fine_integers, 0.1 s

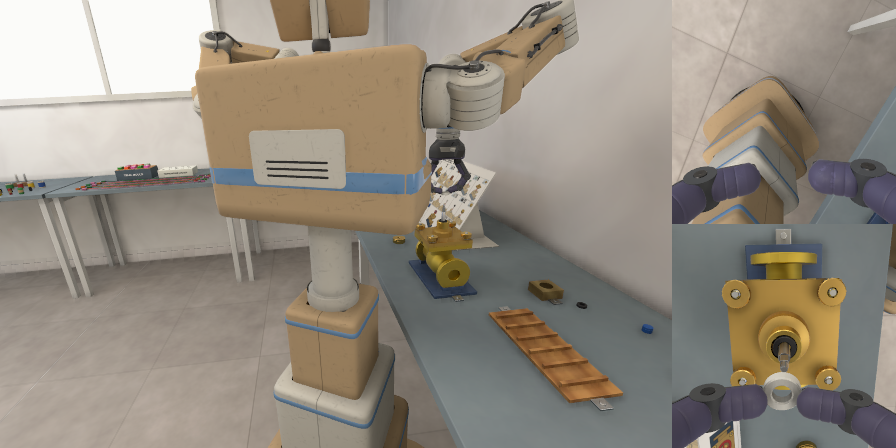R 285 -218 255, 0 0 -100, -44 90 0, 15, tips 0 -17 130, 0 15 130. L 327 251 317, 0 0 -100, 84 -54 0, 25, tips 0 21 130, 0 -20 131. Base. Camera -650 -309 504, 86 38 -34, 39 -92 -5
28525,-21785,25529,-7111,30596,-72,1519,0,-1719,12960,0,1461,13009,32689,25080,31670,-27554,-15075,69,2519,0,2141,13028,0,-2037,13060,0,0,0

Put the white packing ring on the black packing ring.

28468,-21776,24402,-7109,30609,8,78,0,-1142,12636,0,570,12573,32677,25078,31684,-27552,-15074,67,2540,0,2186,13034,0,-1977,13045,1,-5,3
